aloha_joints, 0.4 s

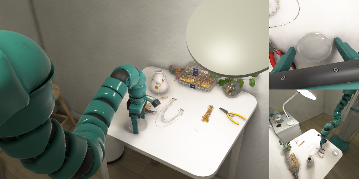R joints 19 14 -29 16 -45 -38 74, 666 -44 13, 0 0 -100, -94 -34 0, 96. Torso joints 615. Camera -101 -640 819, 66 52 -54, 59 -81 -6
[0.330, 0.238, -0.502, 0.285, -0.780, -0.670, 1.295, 0.87, 0.615]

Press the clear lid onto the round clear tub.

[0.317, 0.236, -0.505, 0.285, -0.790, -0.668, 1.307, 0.51, 0.615]
